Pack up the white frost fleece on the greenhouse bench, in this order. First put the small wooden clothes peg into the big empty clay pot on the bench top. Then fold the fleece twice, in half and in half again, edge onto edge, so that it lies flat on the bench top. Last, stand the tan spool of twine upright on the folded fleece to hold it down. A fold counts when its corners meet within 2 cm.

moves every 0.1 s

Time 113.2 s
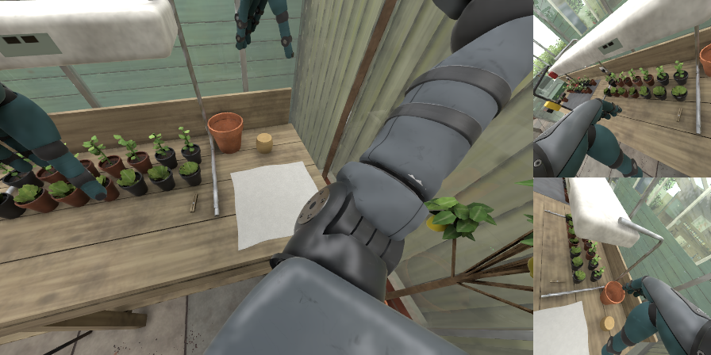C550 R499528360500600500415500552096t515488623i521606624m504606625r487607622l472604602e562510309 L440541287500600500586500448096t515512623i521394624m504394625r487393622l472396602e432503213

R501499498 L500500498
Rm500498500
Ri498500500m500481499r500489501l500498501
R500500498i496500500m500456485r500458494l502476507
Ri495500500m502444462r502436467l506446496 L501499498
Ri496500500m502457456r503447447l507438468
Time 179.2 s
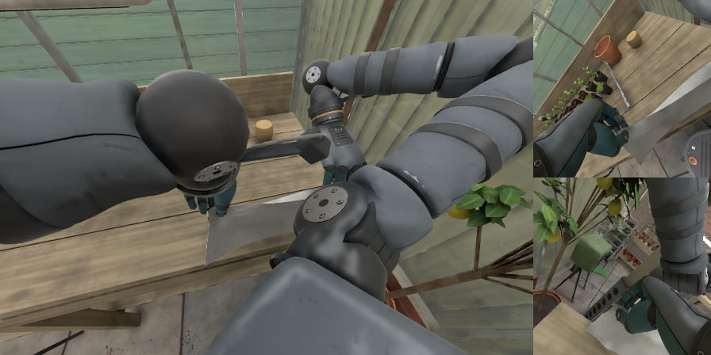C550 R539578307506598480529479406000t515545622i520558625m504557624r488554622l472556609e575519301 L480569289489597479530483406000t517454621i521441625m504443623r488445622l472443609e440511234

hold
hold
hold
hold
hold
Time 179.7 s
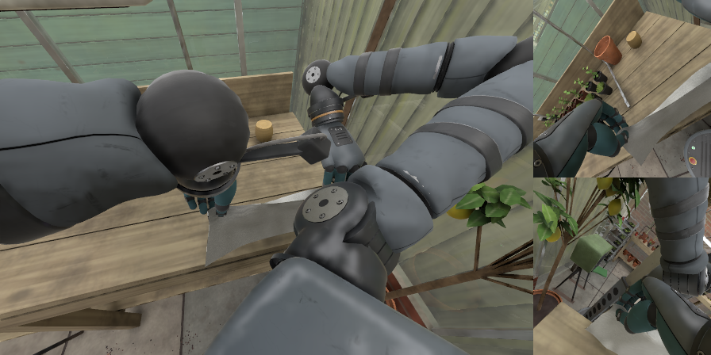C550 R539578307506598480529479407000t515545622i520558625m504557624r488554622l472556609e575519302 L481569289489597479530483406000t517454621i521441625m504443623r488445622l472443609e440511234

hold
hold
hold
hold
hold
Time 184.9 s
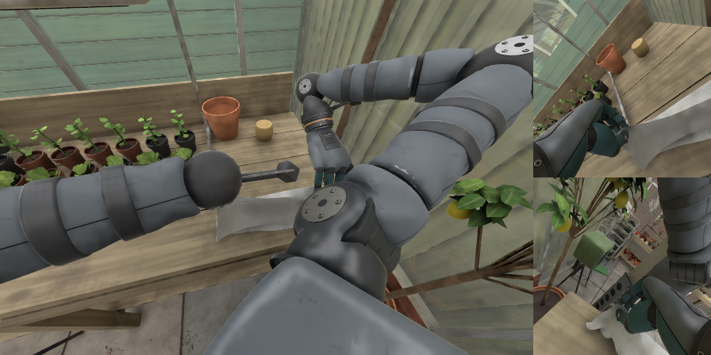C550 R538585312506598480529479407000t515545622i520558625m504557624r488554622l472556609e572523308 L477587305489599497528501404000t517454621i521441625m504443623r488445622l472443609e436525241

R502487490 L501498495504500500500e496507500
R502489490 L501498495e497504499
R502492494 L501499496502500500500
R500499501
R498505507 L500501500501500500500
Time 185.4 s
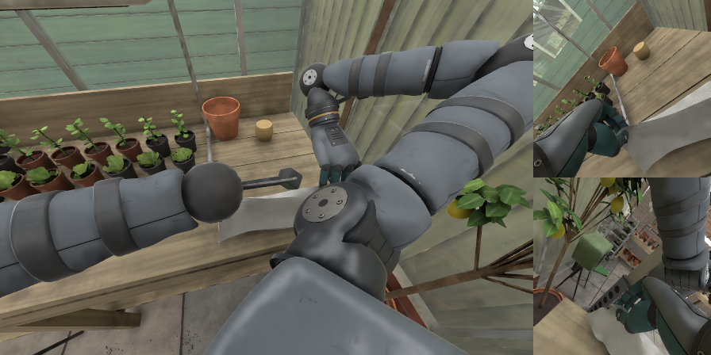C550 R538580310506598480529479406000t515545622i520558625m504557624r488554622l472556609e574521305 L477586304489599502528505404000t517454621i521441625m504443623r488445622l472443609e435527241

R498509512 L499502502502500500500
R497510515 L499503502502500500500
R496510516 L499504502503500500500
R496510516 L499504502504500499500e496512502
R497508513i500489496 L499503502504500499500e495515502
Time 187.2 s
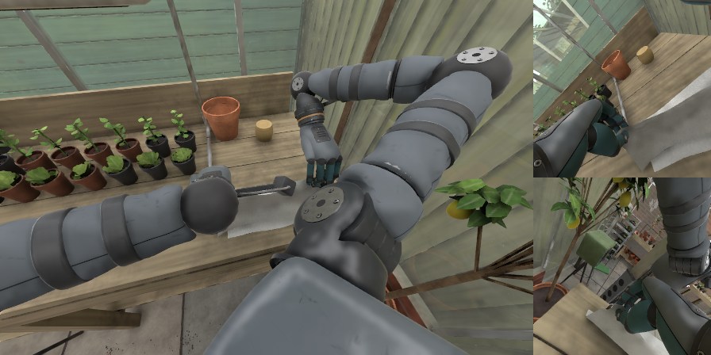C550 R535587321506598480528479406000t516545622i521558625m504557624r488554622l472556609e569527314 L476589306490599510528512405000t517454621i521441625m504443623r488445622l472443609e432533241

R492498496 L492499495
R490498495 L490498494
R491498495 L491498495
R493499495 L494498496
R497499497 L497499497
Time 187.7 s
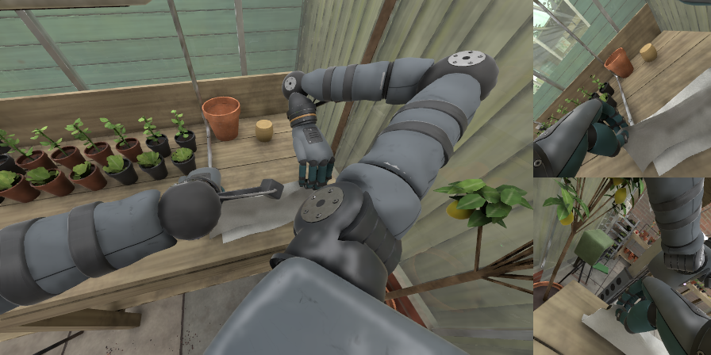C550 R531587319506598480529479407000t516545622i521558625m504557624r488554622l472556609e568529316 L472588305490599510528512405000t517454621i521441625m504443623r488445622l472443609e429533238

hold
hold
hold
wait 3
R500501501 L502501497501500500500
R501504504 L503502496502500499500e499509502
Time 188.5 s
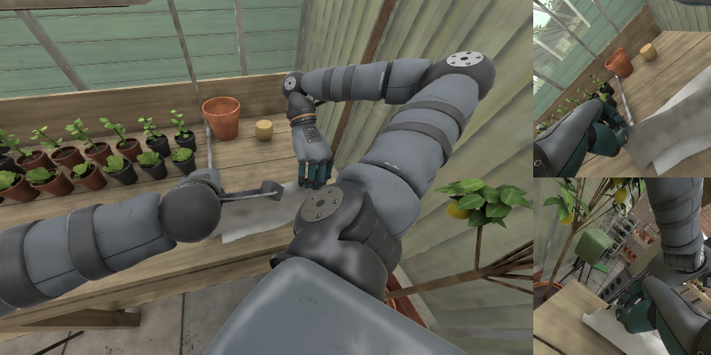C550 R531587320506598480528479406000t516545622i521558625m504557624r488554622l472556609e568529317 L472589304490599510528513405000t517454621i521441625m504443623r488445622l472443609e428533237

R502507507500499500500 L506505494503499498500e498516503
R502508510501498500500 L508507493503498498500e498515503
R503509512501498500500 L508507494503498498500e502514505
R502510512501498500500 L507508496503498498500e502515505
R501511511500498500500 L505509498502498499500e502516505
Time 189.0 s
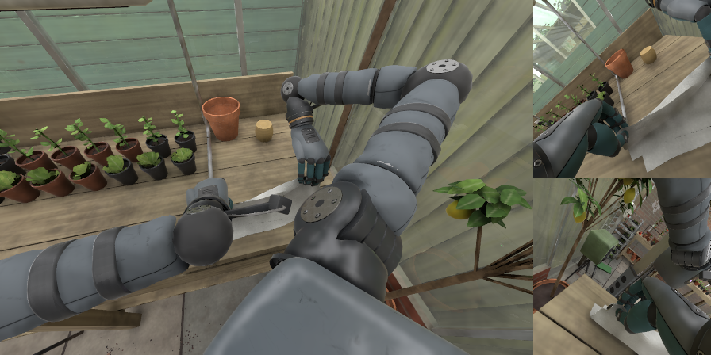C550 R532592327506598481532479407000t516545622i521558625m504557624r488554622l472556609e566532320 L476593302493599516532517407000t517454621i521441625m504443623r488445622l472443609e428541239

R500511509 L502509501501498499500e502515504
R500508507500499500500 L501507502501498499500e501515503
R500505504 L501505501e502512503
R500502501 Le500506501
R500500499501500500500
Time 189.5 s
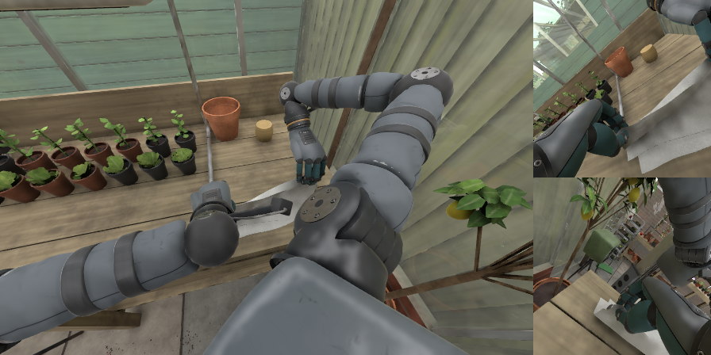C550 R532596330507598480533479408000t516545622i521558625m504557624r488554622l472556609e564536322 L476596303494598516534518408000t517454621i521441625m504443623r488445622l472443609e428548240

hold
hold
hold
R501502501 L500502502
R501505504 L499506505e501512502
R500509507 L498510510500501499500e503521502
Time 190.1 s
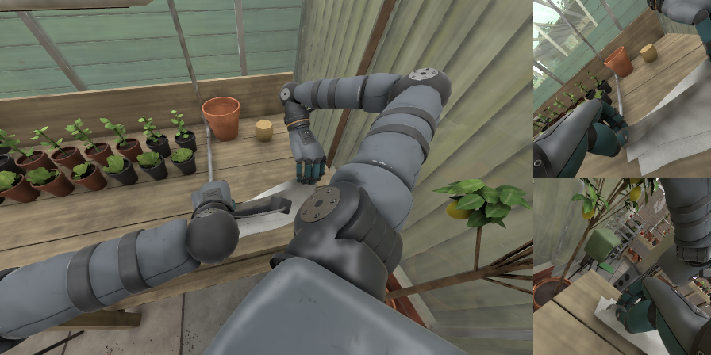C550 R532597331507598481533480408000t516545622i521558625m504557624r488554622l472556609e563536323 L476597305494598516534518408000t517454621i521441625m504443623r488445622l472443609e428549241

R499512509500501500500 L498513513e502524501
R500514510 L498514514500502500500e505524502
R500514511501501500500 L497515515500502500500e505523501
R500513510 L497513516500502500500e507521502
R500513509502501500500 L497512516499502500500e508516503
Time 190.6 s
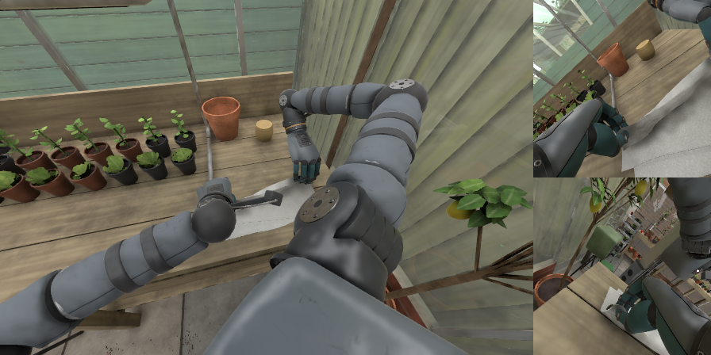C550 R531605337506598481531480407000t516545622i521558625m504557624r488554622l472556609e560542326 L474605314495599515531516406000t517454621i521441625m504443623r488445622l472443609e431562241

R500513509502502501500 L498512516499502499500e509514504
R500513509502502501500 L497511516499501499500e510515504
R499510507 L497509512499501500500e508511503
R500506504501501500500 L499506507
R500502501 L500502503
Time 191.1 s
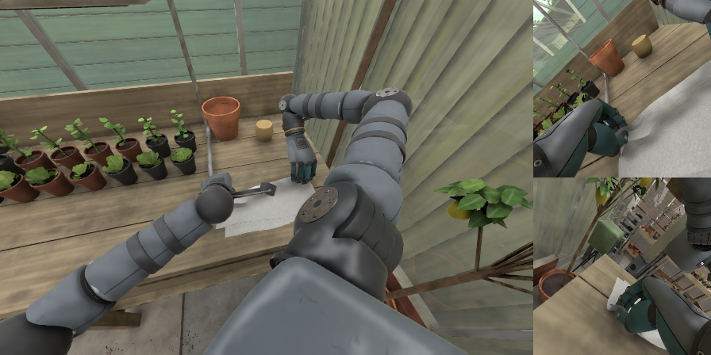C551 R531611342505598483529482406000t516545622i521558625m504557624r488554622l472556609e558546328 L473611321496599513529513405000t517454621i521441625m504443623r488445622l472443609e435568242

hold
R500499498501500500500
L500500498
hold
hold
hold
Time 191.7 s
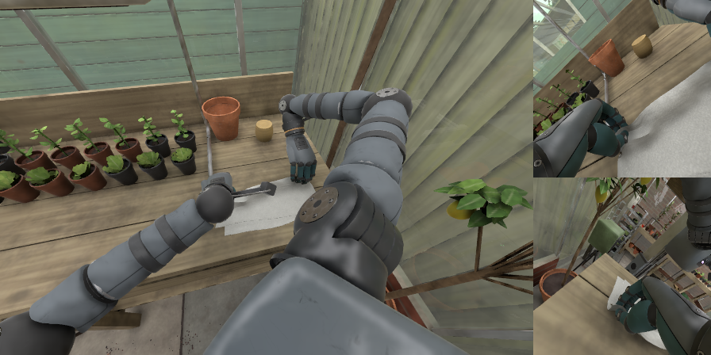C550 R531611342505599484528483406000t516545622i521558625m504557624r488554622l472556609e558546328 L473611322496599513529514405000t517454621i521441625m504443623r488445622l472443609e435568243

L500497499501501500500
L500493500
L499489502502501500500
L499487503503502501500
L499488504503502501500
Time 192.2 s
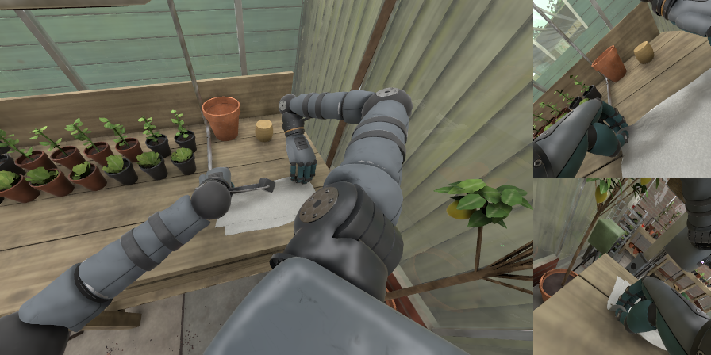C550 R531611342505598484528483406000t516545622i521558625m504557624r488554622l472556609e558546328 L473606324496598517526517405000t517454621i521441625m504443623r488445622l472443609e434567243

L499491505503502501500
L498498506503502501500
L498505507
L498509508502501500500
L498510508
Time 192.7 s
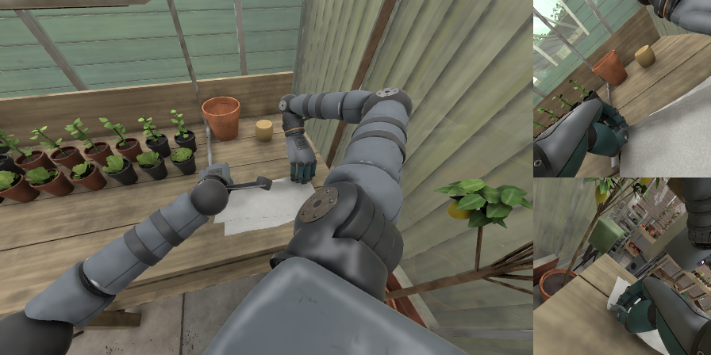C550 R531611342505599484528483406000t516545622i521558625m504557624r488554622l472556609e558546328 L471608328495598521524521405000t517454621i521441625m504443623r488445622l472443609e435567243

L499509505502501500500
L500505503
L500502501
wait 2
L500499498
Ri499490496 Lm500501500
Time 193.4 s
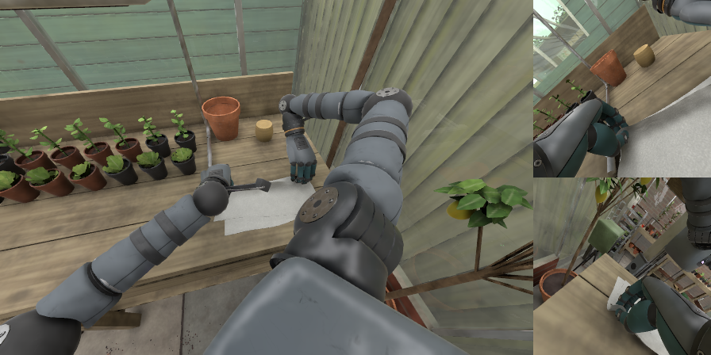C550 R531611342505599484528483406000t516545622i521558625m504557624r488554622l472556609e558546328 L471610330495597522523523405000t517454621i521441625m504443623r488445622l472443609e436569243

Rt501503498i499496498m500503500r499506500l499505501 Lt500500499i499503499m500497501r499495500l500495500
Rt500486502i500508500m500512501r499515501l498514501 Lt499515503i500492500m500488502r499488500l500488501
Rt500475502i500516500m500515501r500519500l500518500 Lt499526504i500485501m500485502r500484500l500484500
Rt500473503i500517501m500515502r500513500l500511500 Lt499526503i500484501m500485501r501488500l500488500
Rt499483501r500510499l501509499 Lt499516501r500489500l501491499
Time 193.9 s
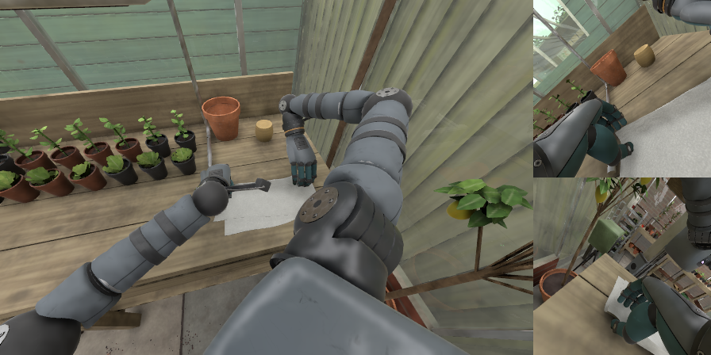C550 R531611342505599484528483406037t515521624i521574625m504573625r487572622l472573610e558546328 L471610330495597522523523405036t515478624i521426626m504428625r488429622l472427610e436569243

Ri500504500m500504500l501505499 Lr500494500l501494499
Rt500499500
Ll500498500
Rl500501500
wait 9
R501497499 L500497498
R501494499 L500494498
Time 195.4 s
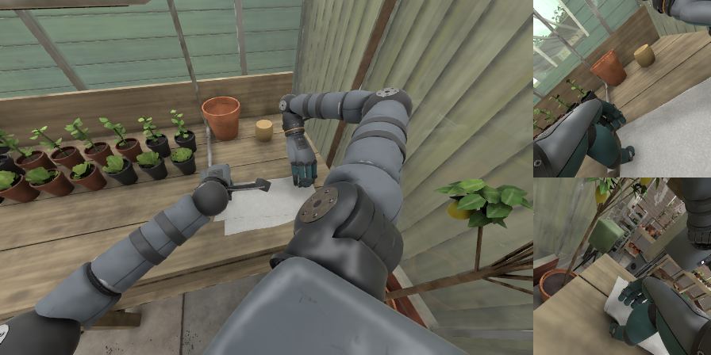C551 R531610342505598483528483406042t515518624i521575625m504575625r487576621l472578609e558546328 L471610330495597522523522405042t515482624i521424625m504425625r488424622l473422609e436569243

R500488498 L498490498500500501500
R500485495 L497487497
R502487487499501500500 L497488493502500501500
R504490478 L496492489503500502500
R505495469498501500500 L495496485504500503500e491498493
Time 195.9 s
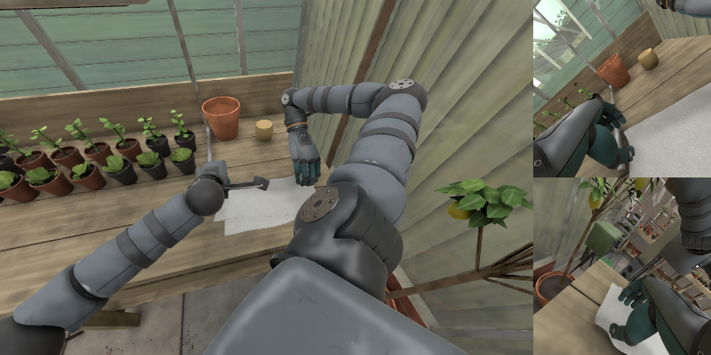C551 R531604338505598483528482406042t515518624i521575625m504575625r487576621l472578609e561540325 L469604328493597524522525406042t515482624i521424625m504425625r488424622l473422609e433567241

R505499464497502499500 L495500482504499503500
R505500463 L495501482504499504500
R505500463498502500500 L495502483504500504500e493511489
R505500464497502500500 L495502483504500503500e494516487
R505500468497502500500 L495501484504500503500e494513488
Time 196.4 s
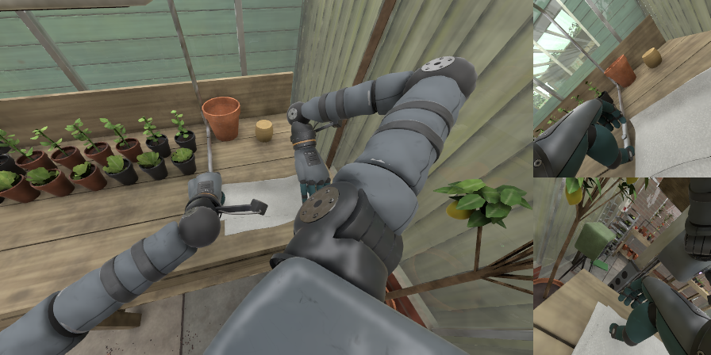C550 R534605318505597478524478406042t515518624i521575625m504575625r487576621l472578609e566530319 L466605319487594532521534408042t515482624i521424625m504425625r488424622l473422609e427571235

R504500476 L497500488503500503500
R503500484499501500500 L498500492
R501499492 L499500496
R500499497
hold
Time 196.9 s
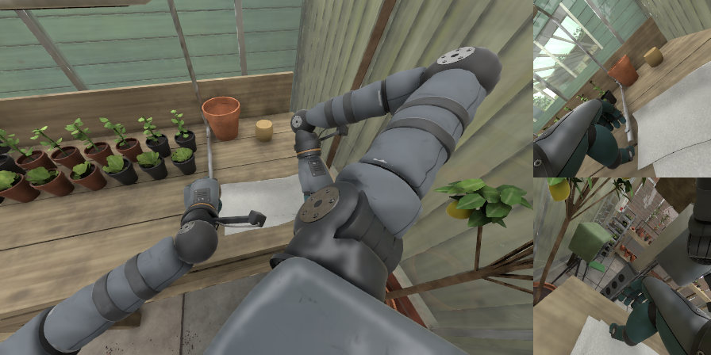C550 R535604311505597477523476406042t515518624i521575625m504575625r487576621l472578609e568527316 L465605316484593534520537409042t515482624i521424625m504425625r488424622l473422609e426572232

L501500498501500500500
hold
hold
R504503499 L505501494e504508500
R509506499 L512503489e508516499
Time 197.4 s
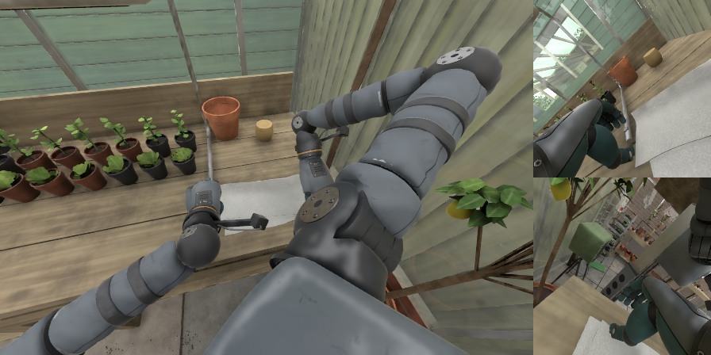C550 R537605311505597476523476406042t515518624i521575625m504575625r487576621l472578609e568527316 L466606314484592535521538410042t515482624i521424625m504425625r488424622l473422609e426574232

R514509500500502499500 L519506483e511521499
R516511500 L523508479e515526498
R513512499500501500500 L519510483e516527496
R508512499500501500500 L512511489e514523494
R503510499 L505509494e510517494
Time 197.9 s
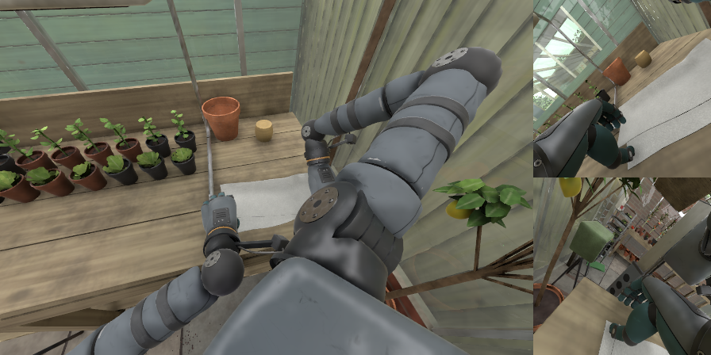C550 R542612311505597476520475405042t515518624i521575625m504575625r487576621l472578609e568527316 L476611307484592535520538410042t515482624i521424625m504425625r488424622l473422609e433587230

R501507499 L501507497e506511495
R500504496 L499504496e504508496
R499504492 L499503494499499500500e503508495
R499504489 L498502491t500503501
R498504486t500498501 L497501488500500500500
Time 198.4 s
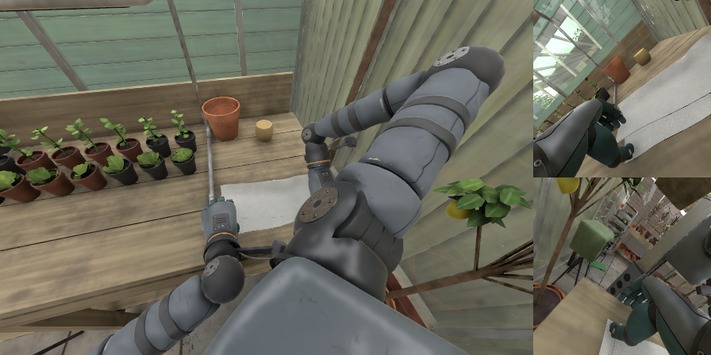C550 R542612309505597477520477405041t516520624i521575625m504575625r487576621l472578609e568527316 L475612304484593535521537410038t515478624i521424625m504425625r488424622l473422609e435592226

R498504484 L497501487t500506501
R498503484t499497501 L498501487t499506501
R498504486 L498501488t499507501
R498504488t498498500 L498501489t499507501
R498503491 L499501493t499507500
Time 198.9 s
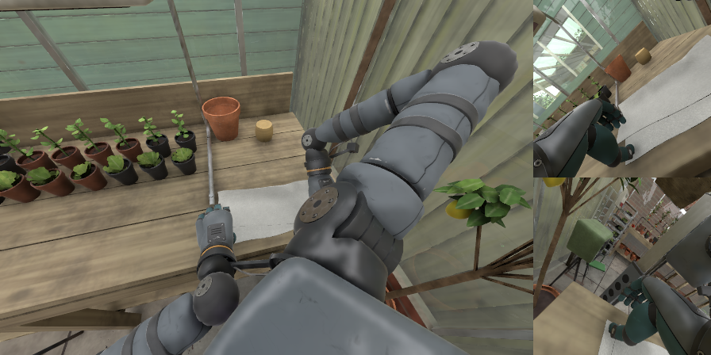C550 R541612303505597478520477405042t516518624i521575625m504575625r487576621l472578609e569525314 L474611299485592535521538410040t515480625i521424625m504425625r488424622l473422609e433593223

R498500494t497498500 L499499496t499507500
R497496495 L496494500t499507500
R494491495 L491490505t499506500
R489490494t500501500 L483491512t500499500
R485493492t501501500 L477494516t500496500
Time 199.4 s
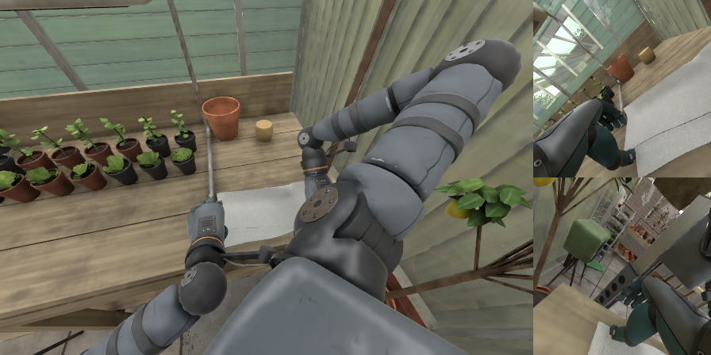C550 R538609301505597476520476405043t514517624i521575625m504575625r487576621l472578609e569525314 L468608303484593534521537410046t514486624i521424625m504425625r488424622l473422609e430591222

R486496493 L479497514e491490500
R491498495t501501500 L486498510
R496499497 L493498505
R499499498
hold
hold
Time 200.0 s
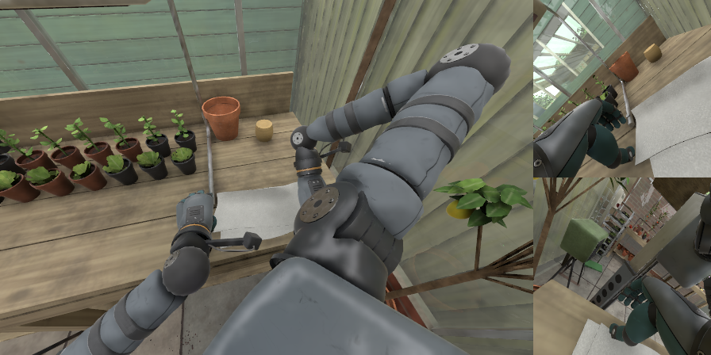C550 R534608299505597476520475405042t515518624i521575625m504575625r487576621l472578609e568526315 L463607307484593535521537410043t515482625i521424625m504425625r488424622l473422609e428588222

hold
hold
R501501499 L501501499
hold
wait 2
R500502499 L501502498
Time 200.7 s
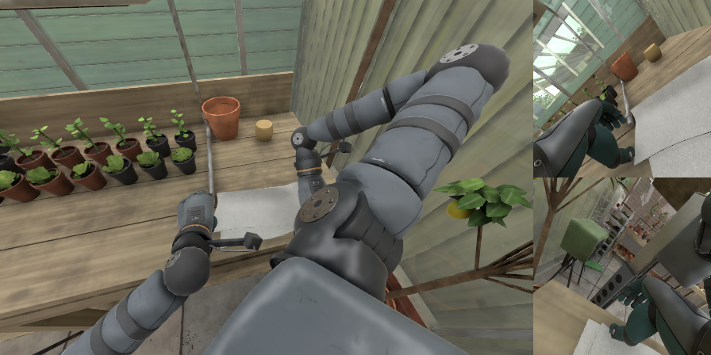C550 R534608299505597476520475405042t515518624i521575625m504575625r487576621l472578609e568526315 L463607307484593535521537410043t515482625i521424625m504425625r488424622l473422609e428588222

R501506499 L501506498
R501509500501501500500 L500509498
R501509500 L501510498
R502506499 L501507497
R502503499 L502503496t501500500
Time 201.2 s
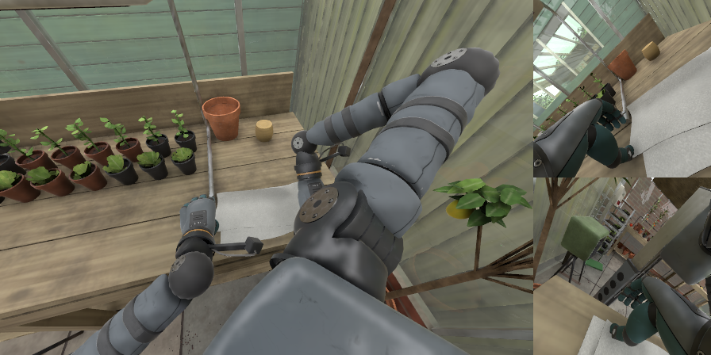C550 R535612300505597477519476405042t514519624i521575625m504575625r487576621l472578609e568528317 L464611306484592535521538410040t514480624i521424625m504425625r488424622l473422609e429590221

R504503500 L503503494
R506503501 L504502491
R507502500 L505502489t502505501
R507502500t504498501 L506502489
R506502500t505497501 L505502491t501507501
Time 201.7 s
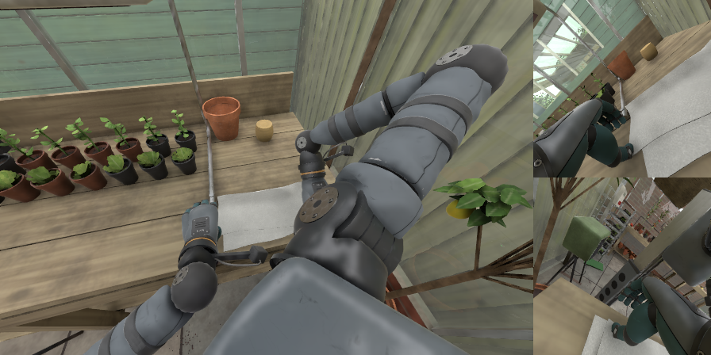C550 R537612301505597477519477405039t512521624i521575625m504575625r487576621l472578609e568527316 L466611302484592535521538410038t515478624i521424625m504425625r488424622l473422609e429591219

R504502500t505496501 L503502493t501508501
R503502500t506495501
L501502497t501509501
Rt506494501 Lt501510501
Lt500510501
R501502499t506493501 L500502499t500510501
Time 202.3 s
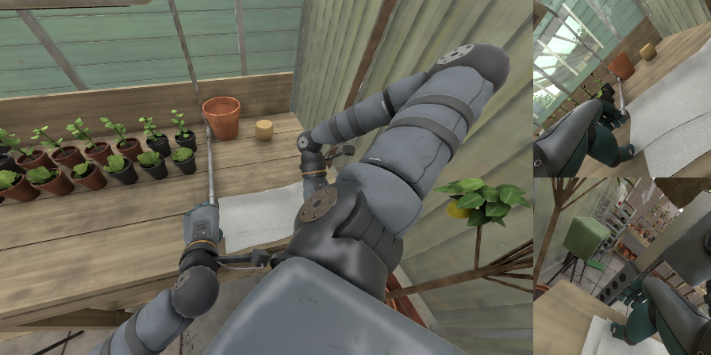C550 R538612301505597477519476405040t514521624i521575625m504575625r487576621l472578609e568526315 L467611301485592535521538410040t516479624i521424625m504425625r488424622l473422609e429592219

R499502499 L499503501t500510501
R497502499t506492501 L497503503t500510500
R494502498 L495503505t500509500
R492502498t504492501 L493504507
R493501498t501492501 L493504506
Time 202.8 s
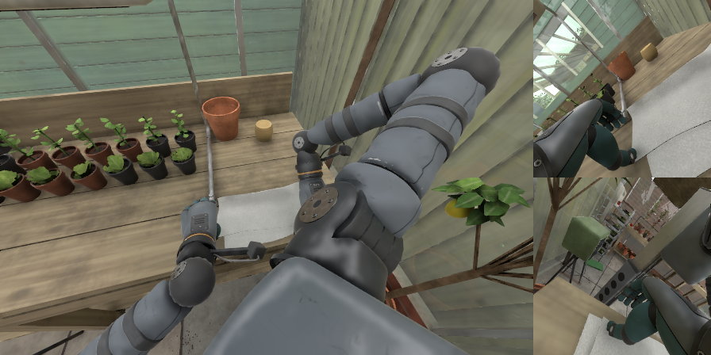C550 R535612301505597477519476405041t521519624i521575625m504575625r487576621l472578609e567528317 L465611305485593535521537410047t517487624i521424625m504425625r488424622l473422609e428591221

R495500499t498492501 L494502504t498502500e497496501
R496495500500500501500t496493500 L496497502500500500500
R498491503501501501500t495491500i500503500m500503500r500503500l500503500 L498493501498501500500t497505500i500496500m500495500r500495500l500495500
R498492510505502501500t496494499i500505500m500505500r500505500l500505500 L500493502493504498500t498503500
R497496518509504501500t497500499 L502497503488506496500t500499500i500496500
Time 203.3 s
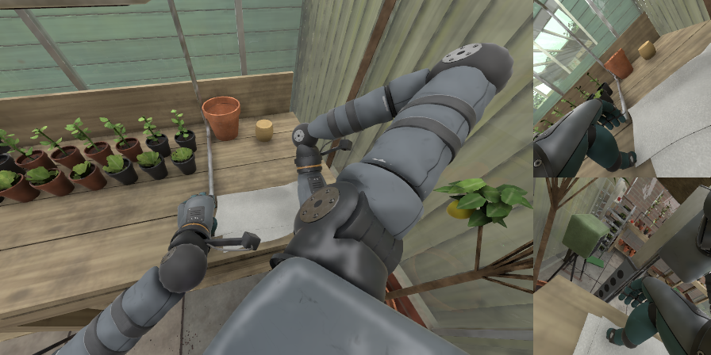C550 R534609304504598482517482403054t516509625i521579625m504579625r487580621l472582609e569526315 L464609306488596527518529406055t514491624i521421625m504421625r488420622l473418609e427587222

R495501523511505502500t498503500 L503501504485508494500t501497500m500498500
R495503524512505502500 L502503505484508494500t501496500
R496503520510504501500 L502502504487506495500
R497502513507503501500t500501500 L502501502491505496500e499485510
R498501506504502501500 L501501500495503498500
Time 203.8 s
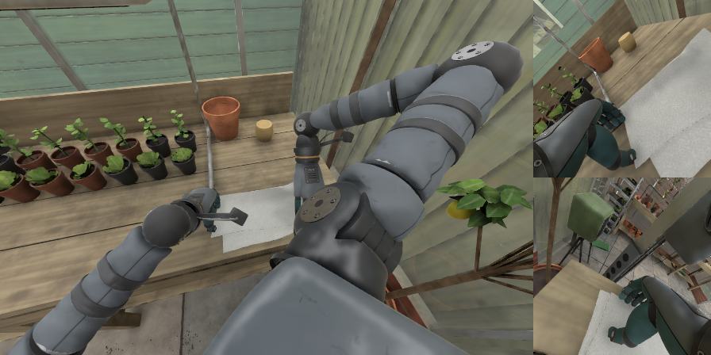C550 R531610315500600499510499400052t515513625i521580625m504580625r487581621l472583609e569525313 L465610307499600504508504400052t515487624i521420625m504420625r488419622l473417609e427580229

hold
hold
R501500498
R501501499500499500500 L500500498
R503504501500497500500 L502505495
R504506502500495500500 L504510492500501500500
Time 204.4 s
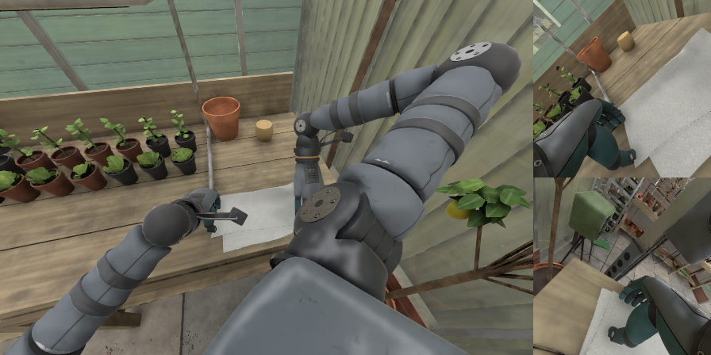C550 R531611316500600499512499401052t515513625i521580625m504580625r487581621l472583609e569526314 L466612307499600503508503400052t515487624i521420625m504420625r488419622l473417609e427579229

R503505501500496500500 L504511494
R501504500 L501509497
R500503499 L500509498
R500503499
R500504499 L499507498
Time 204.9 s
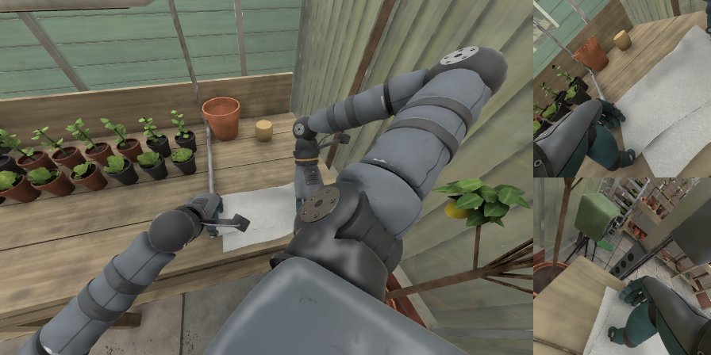C550 R532614317500600499515499401052t515513624i521580625m504580625r487581621l472583609e568527316 L467614306500600503507503400052t514487624i521420625m504420625r488419622l473417609e427581228

Rt500503500i500498500m500498500r500497500l500498500 L499505499t501498501i500503500m500502500r500502500l500502500
Rt500505500m500499500r500494500l500494500 L499504500t501493500i500504500r500506500l500506500
Rt501513499i500494500m500497500 L499504501t502485498i500508499m500504499
R500502499t501521497i500490499m500495500 L499504501t502477496i500510498m500505499
Rt502522496i500489498m500494499r500498500l500498500 L500504502t502479496i500510498m500506499r500503500l500503500
